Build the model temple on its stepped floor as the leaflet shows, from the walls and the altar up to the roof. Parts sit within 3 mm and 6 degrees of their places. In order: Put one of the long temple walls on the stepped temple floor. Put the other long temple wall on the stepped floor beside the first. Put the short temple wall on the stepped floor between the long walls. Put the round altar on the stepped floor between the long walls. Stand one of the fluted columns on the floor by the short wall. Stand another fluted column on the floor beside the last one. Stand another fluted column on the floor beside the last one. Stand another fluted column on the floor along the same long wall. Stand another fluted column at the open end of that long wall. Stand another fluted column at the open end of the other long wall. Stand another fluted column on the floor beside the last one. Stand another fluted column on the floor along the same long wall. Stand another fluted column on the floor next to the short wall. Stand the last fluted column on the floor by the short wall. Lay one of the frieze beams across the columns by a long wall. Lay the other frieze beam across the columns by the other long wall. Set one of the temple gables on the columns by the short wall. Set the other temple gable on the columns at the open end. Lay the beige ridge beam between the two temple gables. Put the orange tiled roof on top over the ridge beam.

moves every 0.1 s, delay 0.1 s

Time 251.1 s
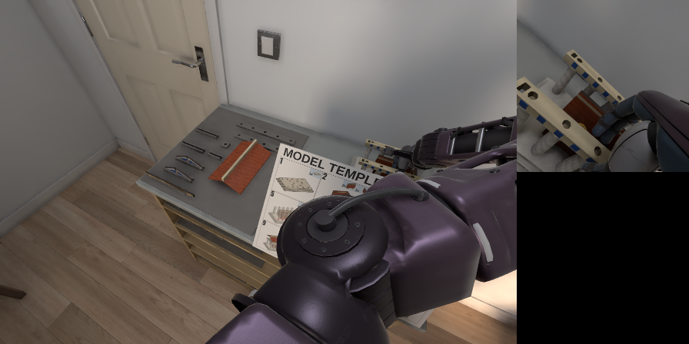C550 R599630356500600500546500589029t513519605i520560606m506560606r492534555l482533550e588536289 E444550

R478481507504501499500t500505500i500495500m499495500
R464484513506501499500t500503499i500498499m499497499r500500499
R453490517507502499500t500504500i500496500m500496500r499500500
R446494520506503499500m500498499
R446497520503503500500i500498500m500498500r500500501
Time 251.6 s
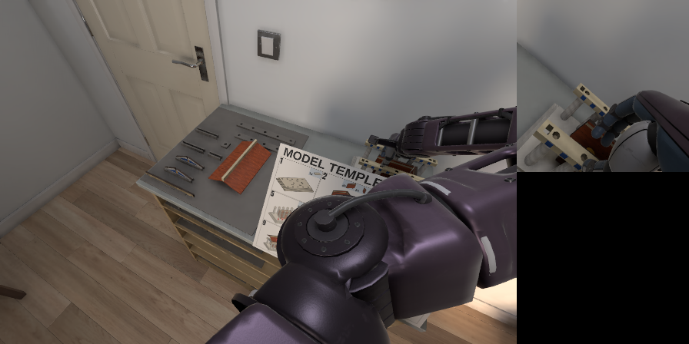C550 R586622361502600508548492587022t513522604i520557605m505557605r492534555l482533550e588536287 E444550

R446499519501503501500t500502499m500498499r501500500
R446501518499503502500t500501500m500499500
R445502518498503503500
R445503518496503504500
R445503518495502504500
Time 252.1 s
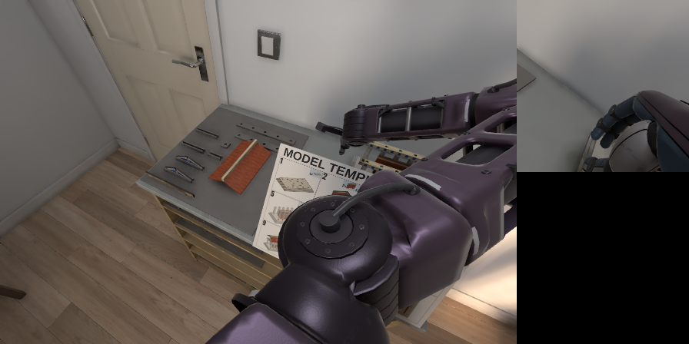C550 R559621371500600509553492584018t513524604i520554605m505554605r492534555l482533550e584543303 E444550

R446504517495501504500
R446505515494500505500
R445505515494500505500
R445505515493500505500
R445506515493500505500
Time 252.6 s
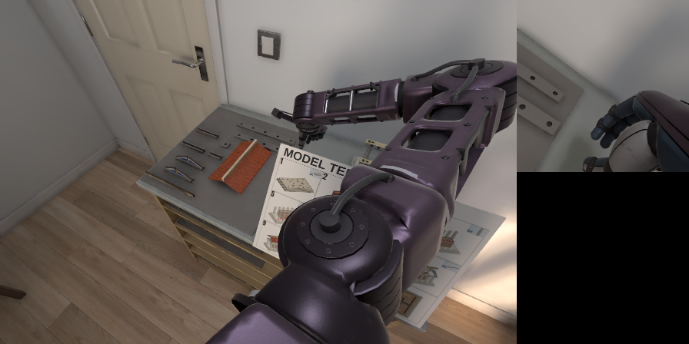C550 R531624379492600499555505583018t513524605i520554605m505554605r492534555l482533550e571551322 E444550

R446506513493500504500
R446506512494500504500
R445507511494499504500
R445507510495499504500
R444507509495499503500
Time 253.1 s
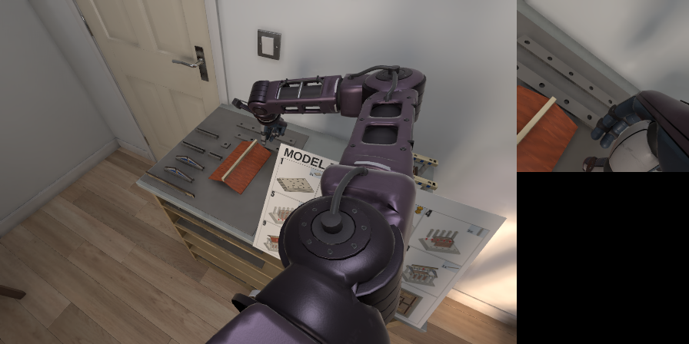C550 R503627386485598487554520582018t513524605i520554605m505554605r492534555l482533550e552560336 E444550

R444507508496499502500e451511516
R445507506497498501500
R445506504e449507509
R445508502501497499500e445501506
R444508501503496497500e440497502
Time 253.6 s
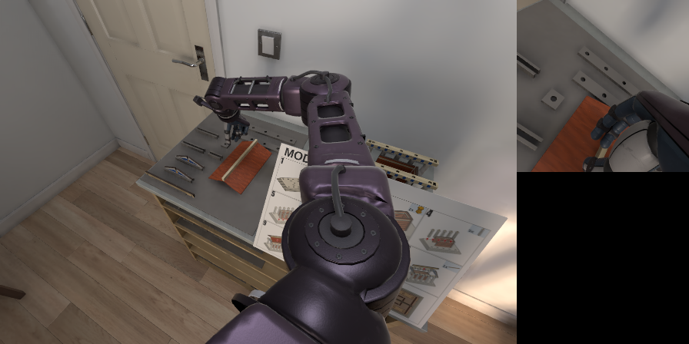C550 R475631389482596479551527581018t513524605i520554605m505554605r492534555l482533550e527566344 E444550

R444507499506496495500e437495497
R445508496508496494500e436503492
R449509494511497492500e440509485
R456512493512498492500
R469514493511499493500
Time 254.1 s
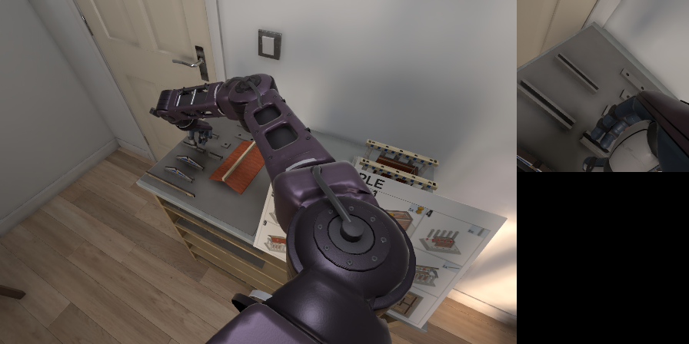C550 R447636390492599488548514587018t513524605i520554605m505554605r492534555l482533550e495567341 E444550

R481514493509500495500
R492510495505500497500
hold
hold
hold
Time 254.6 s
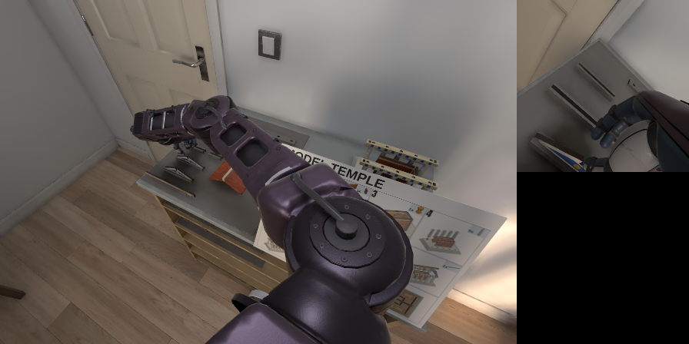C550 R438642388501600500547500588018t513524605i520554605m505554605r492534555l482533550e481573335 E444550

hold
hold
hold
R502499498
hold
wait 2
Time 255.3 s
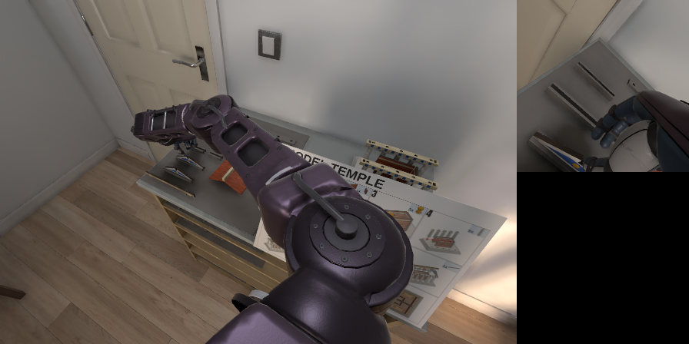C550 R438642388500600500547500588018t513524605i520554605m505554605r492534555l482533550e482572335 E444550

R500507497
R500515495501500500500t500501500
R500519495t500503499i500499500m500499500l500500499
R500517497t500505500i500496500m500495500l501500500
R500512498i500496500l500500501
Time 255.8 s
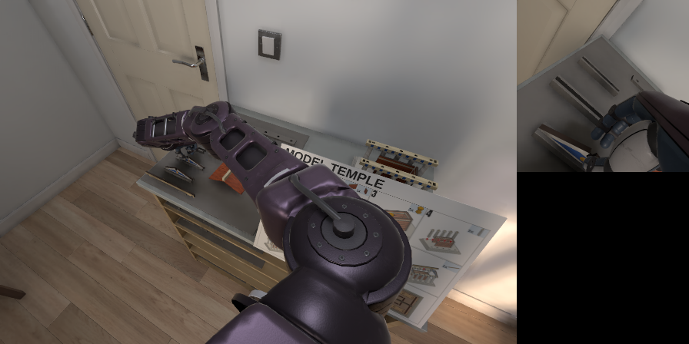C550 R438647387501600501547499588017t513525604i520554605m505554605r492534555l482533550e481576333 E444550

R500507498t500504500i500495500m500495500l500500501
Rt500504500i500495500m500495500
Rt500504500i500495500m500495500
Rt500504500i500495500m500495500
Rt500499500i500496500m500500499
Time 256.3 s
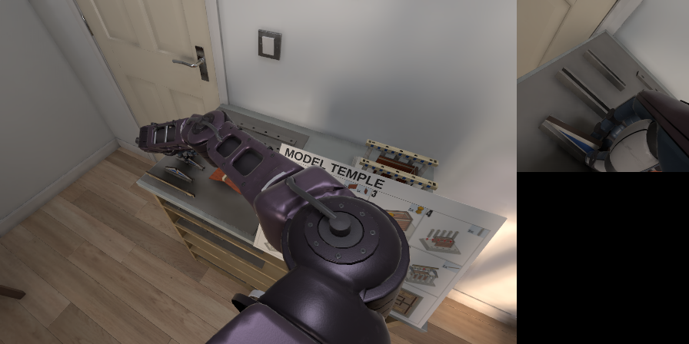C550 R438651387500600501547499588004t513531605i520547606m505547606r492534555l482533550e479578332 E444550

Rt500504498i499499499m500498498l500500499
R500498499t500504499m500498499r499500499l500500498
R500495499t500504499r499500498
R501491499m500499500
R501487499
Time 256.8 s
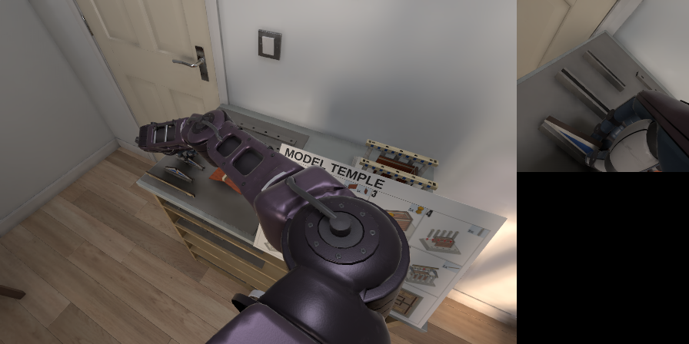C550 R438650387501600501547499588004t513531605i520547605m506547606r492534554l482533549e479578332 E444550

R506482500499501501500
R517476502498503503500i500499500e525477518
R531473504496507506500e538469523
R545475505495510507500e547467522
R554478504494511508500e556473519
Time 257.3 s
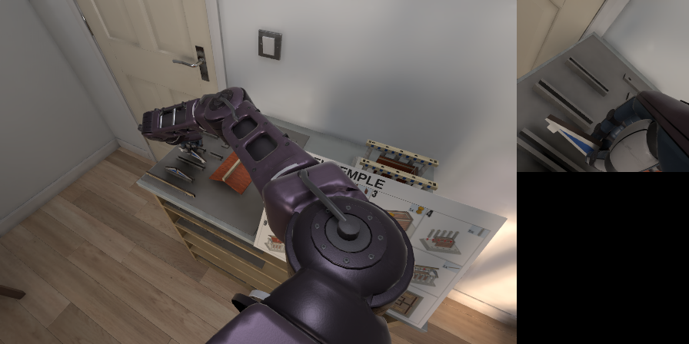C550 R444640388496600498551504586004t513531605i520547606m506547606r491534553l482533549e490568339 E444550

R557481502494511508500e563479513
R557484500495511508500e564487507
R558485499496511507500e563489502
R559487497496510506500
R558488495497510506500
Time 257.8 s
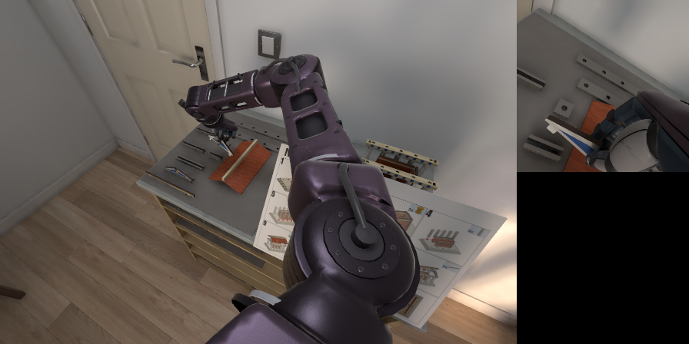C550 R472631389481598492565518573004t513531605i520547606m506547606r491534553l482533549e520558345 E444550

R557489494498511505500
R557490492498511504500
R557491491499511503500
R556491490499512502500
R556492489499513502500
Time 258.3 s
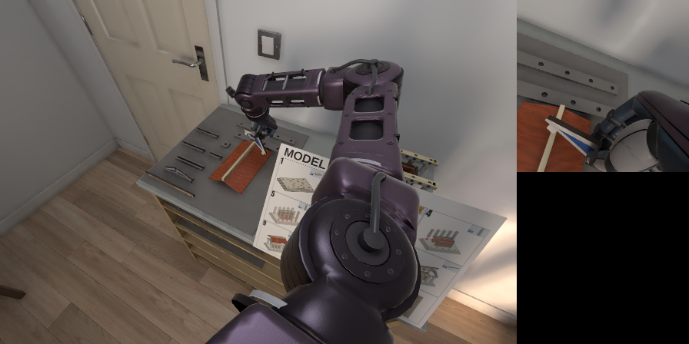C550 R501626386471595494576527559004t513531605i520547606m506547606r491534553l482533549e549559338 E444550

R555493488499512502500
R555494487500512501500
R555494486500512500500
R556493485500513499500
R554494485500513498500
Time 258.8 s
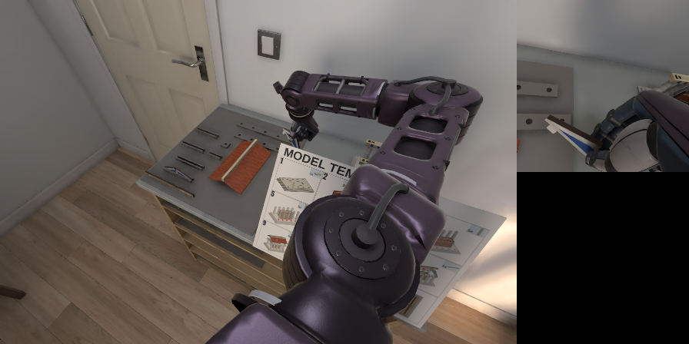C550 R530622381467595500586530541004t513531605i520547606m506547606r491534553l482533549e570559323 E444550

R555495484499513498500e513451480
R554495484499513498500e506441484
R557493483499514496500e503446484
R557492483500514496500
R554496483499514496500
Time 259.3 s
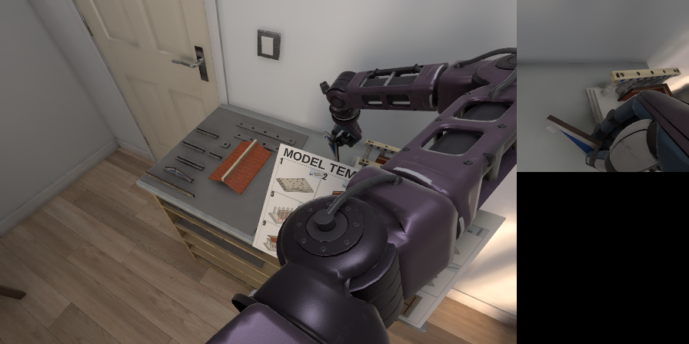C550 R558619373472596507594527520004t513531605i520547606m506547606r491534553l482533549e578541312 E444550

R554497483498515495500
R554497483497516495500
R553497483497516494500
R552498483497516494500
R553498483496517493500
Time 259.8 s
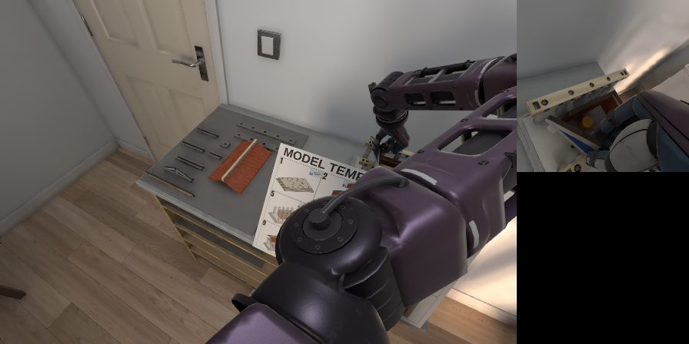C550 R587617365481598510598520493004t513531605i520547606m506547606r491534553l482533549e582536303 E444550

R552499485495518493500
R549500486494518493500e495505512
R546502488494516493500e493508516
R542504489494513494500
R535506491495509495500
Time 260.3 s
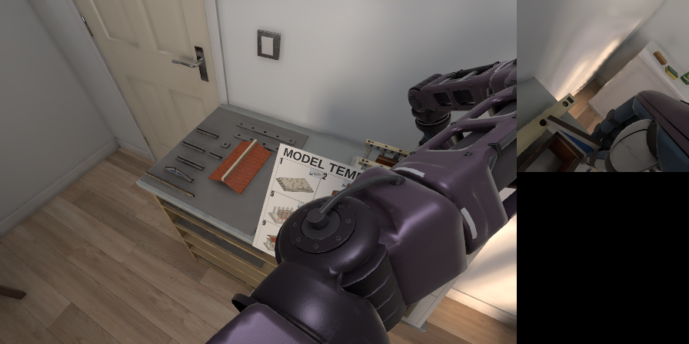C550 R614618357494600505592507462004t513531605i520547606m506547606r491534553l482533549e581538306 E444550

R524509494496506496500
R512508497497503497500
R503504499
R499500499500500499500
hold
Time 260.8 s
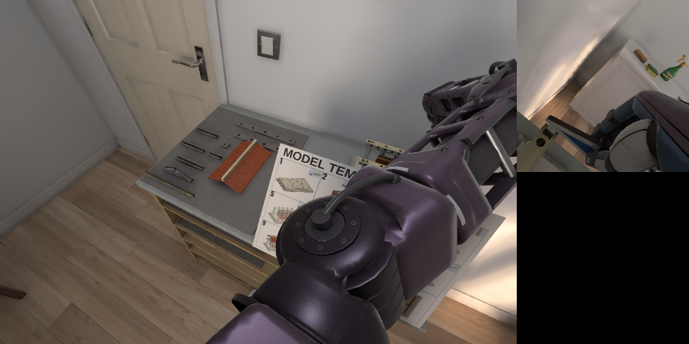C550 R626621354500600499588500453004t513531605i520547606m506547606r491534553l482533549e579544311 E444550

hold
hold
hold
R497500500
R496500500
hold
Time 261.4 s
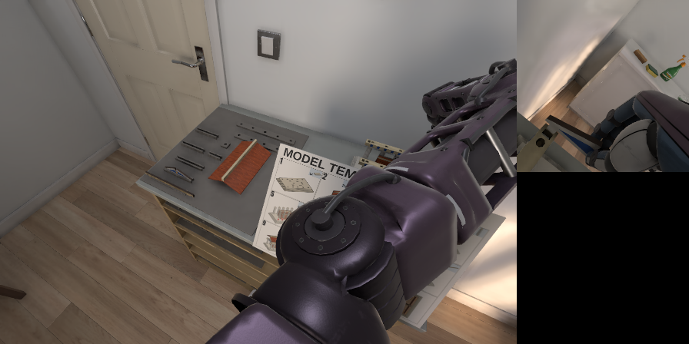C550 R626622354500600500588500453004t513531605i520547606m506547606r491534553l482533549e579544311 E444550

hold
hold
R498501500498499499500
R498503501496498497500
R498503501496498497500
R498503501
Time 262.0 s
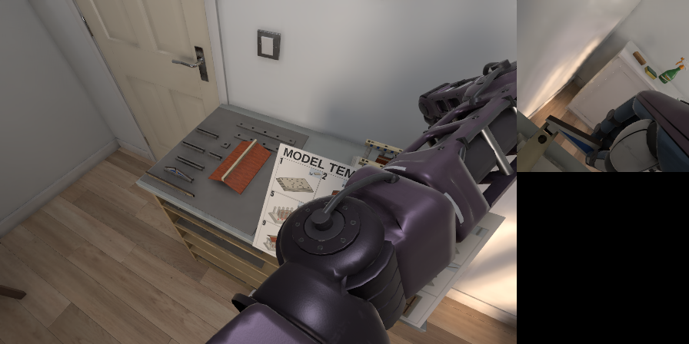C550 R626622355502600497589497454004t513531605i520547606m506547606r491534553l482533549e578545312 E444550

R498503499
R498503499
hold
hold
hold
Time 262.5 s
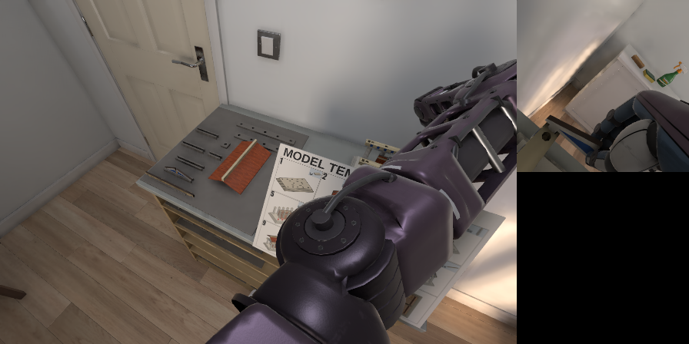C550 R625624355503600495589495455004t513531605i520547606m506547606r491534553l482533549e578546314 E444550

hold
R499500499
R499502499
R498502499501500500500
R498502499t500502499
R498501499t500501500i500499500m500499500
Rt500499500i500501500m500501500
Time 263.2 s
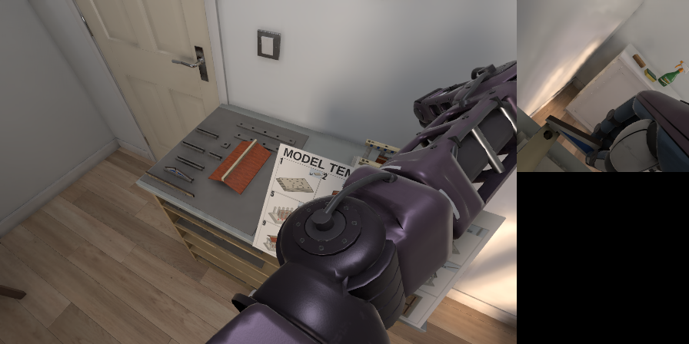C550 R626625355503600496589495455004t513531605i520547606m506547606r491534553l482533549e578547313 E444550

Rt500497500i500504500m500504500
Rt500495500i500506500m500506500
Rt500494500i500506500m500507500r500500501l500500501
Rt500496500
Rm500502500r500500502
